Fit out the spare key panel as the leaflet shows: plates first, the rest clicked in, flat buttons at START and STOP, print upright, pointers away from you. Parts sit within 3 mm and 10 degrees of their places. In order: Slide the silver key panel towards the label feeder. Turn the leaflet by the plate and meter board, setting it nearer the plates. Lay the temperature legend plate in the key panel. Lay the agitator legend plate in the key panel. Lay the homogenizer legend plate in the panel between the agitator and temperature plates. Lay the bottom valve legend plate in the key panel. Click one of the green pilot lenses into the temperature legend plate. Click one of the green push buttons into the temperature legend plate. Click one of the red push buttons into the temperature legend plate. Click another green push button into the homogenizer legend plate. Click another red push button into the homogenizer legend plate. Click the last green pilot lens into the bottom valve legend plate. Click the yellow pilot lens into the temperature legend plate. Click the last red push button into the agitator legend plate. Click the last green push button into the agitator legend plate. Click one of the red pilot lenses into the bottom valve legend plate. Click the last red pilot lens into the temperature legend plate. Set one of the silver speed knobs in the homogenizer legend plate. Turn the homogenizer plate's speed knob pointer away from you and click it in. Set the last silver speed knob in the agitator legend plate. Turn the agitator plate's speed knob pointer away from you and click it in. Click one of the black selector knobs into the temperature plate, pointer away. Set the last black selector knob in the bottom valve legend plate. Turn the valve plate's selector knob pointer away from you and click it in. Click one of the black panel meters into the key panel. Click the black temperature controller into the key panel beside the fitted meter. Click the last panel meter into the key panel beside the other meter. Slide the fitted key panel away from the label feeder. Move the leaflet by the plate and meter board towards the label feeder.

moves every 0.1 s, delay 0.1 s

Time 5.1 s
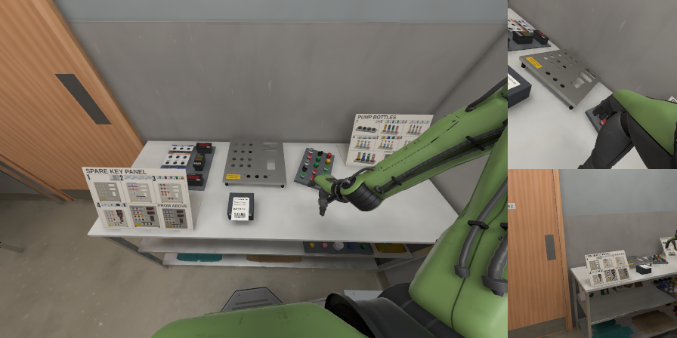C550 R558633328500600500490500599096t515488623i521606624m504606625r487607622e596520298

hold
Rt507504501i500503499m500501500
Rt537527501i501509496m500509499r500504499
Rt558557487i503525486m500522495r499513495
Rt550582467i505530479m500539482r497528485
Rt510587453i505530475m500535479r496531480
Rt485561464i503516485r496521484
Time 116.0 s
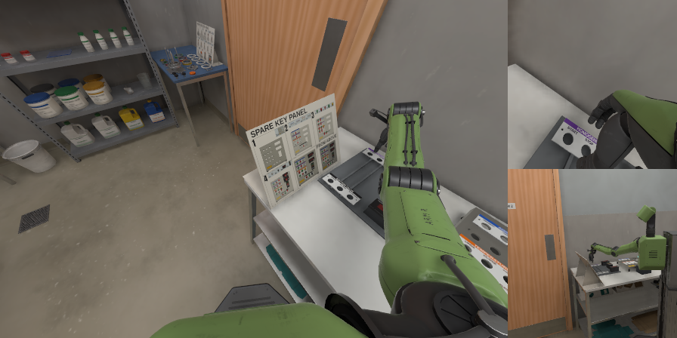C550 R640623384499600497583502556055t515512625i523582626m506582625r490540566e589580304

R513515496501501499500
R506509499
hold
R500500500
hold
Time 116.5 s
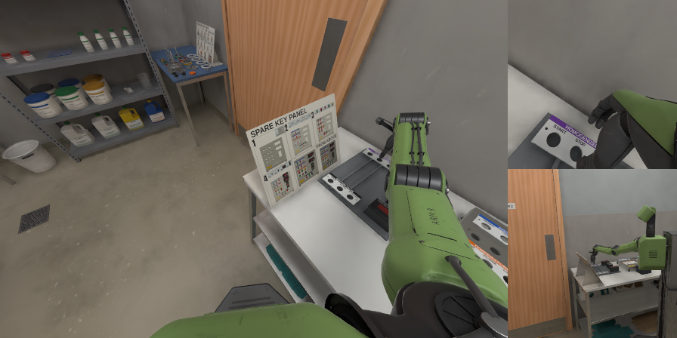C550 R647628382500600499584500554055t515512625i523582626m506582625r490540566e591579304

R499500500
hold
R498501500
R496504500
R496508500
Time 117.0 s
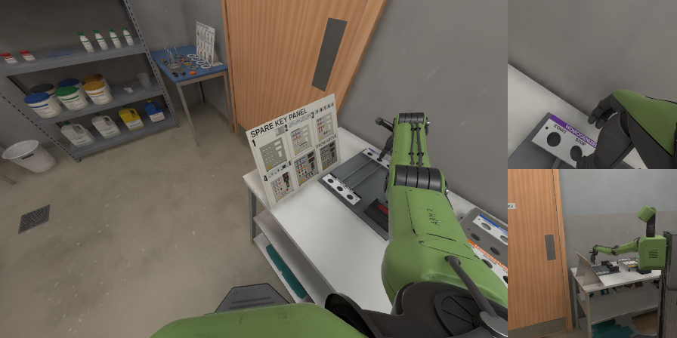C550 R646629382501600499584500554055t515512625i523582626m506582625r490540566e591580304

R497511500
R499513500500499500500
R500513500
R500510500t500505500i500496500m500495500
R500506500
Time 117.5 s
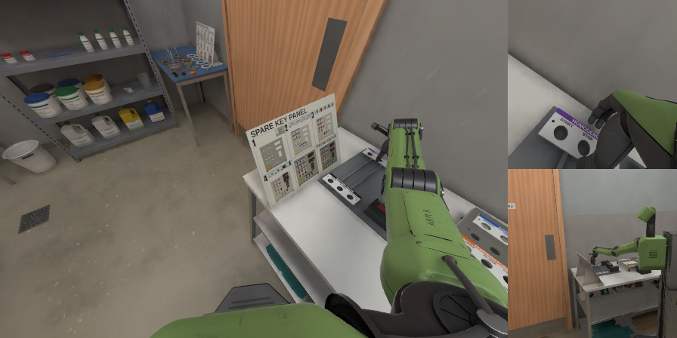C550 R645634382501600499583500555055t515512625i523582626m506582625r490540566e590581304

R500503500500500500500i500495500m500495500
R500501500t500504500i500494500m500495500
Rt500502500i500498500m500499500
R500500500t500507499i500497499m500498499r500500498
Rt500508499r500500497
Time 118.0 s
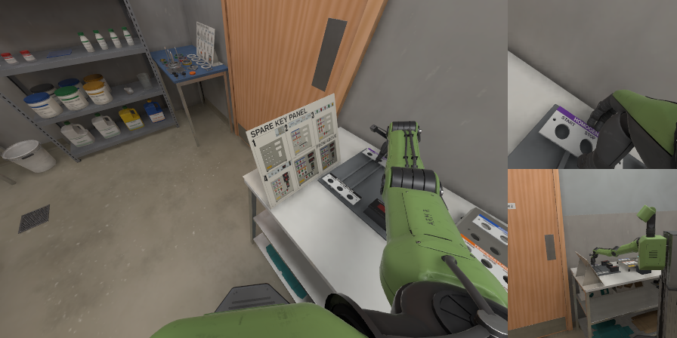C550 R646636382500600499583500555046t515516625i524577626m506577625r490540566e590581304

R500499500t500508499i500495499m500496499
Rt501507499i500496500m500496500r500500497
Rt501506499i500496500m500495500r500500497
hold
Rr500500497
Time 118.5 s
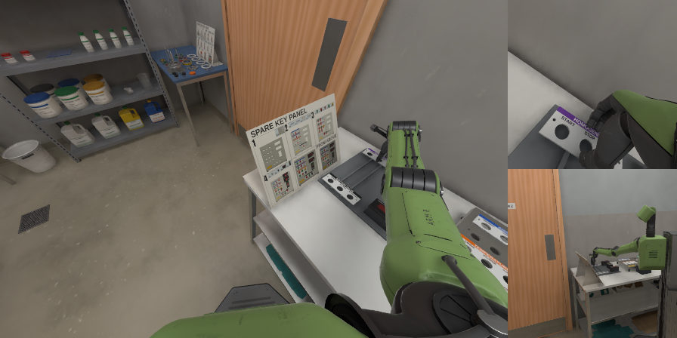C550 R646636382501600499583500555038t515521624i524573625m506575625r490540561e590581304

hold
R500498500r500501497
R500492500e500490501
R500483500e500481501
R499477500r500501498e500476501
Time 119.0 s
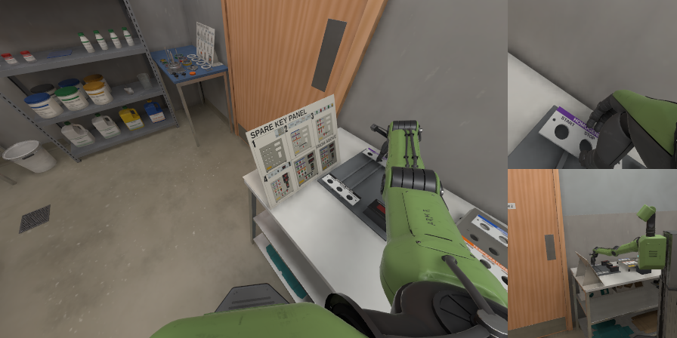C550 R646636382500600499583500555038t515521624i524573625m506575626r490541558e590582304

R499479499e500479500
R499485500e500485500
hold
hold
hold
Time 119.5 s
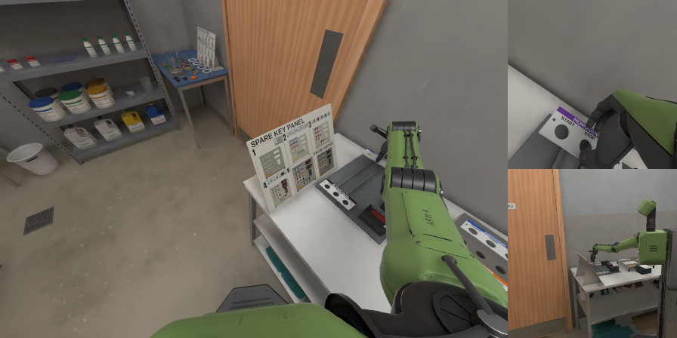C550 R645636382500600499583500555038t515521624i524573625m506575626r490542556e590581304

hold
R491495501499500501500
R482492503498500501500
R472490503498501501500
R467487501498501501500
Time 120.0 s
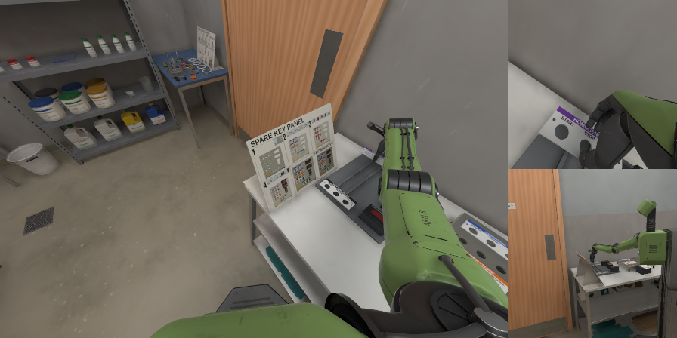C550 R639633383499600497584502555038t515521624i524573625m506575626r490542556e588585303

R465483499
R468479497501501500500
R470479495502501499500
R472481494502500499500
R475485494502500500500
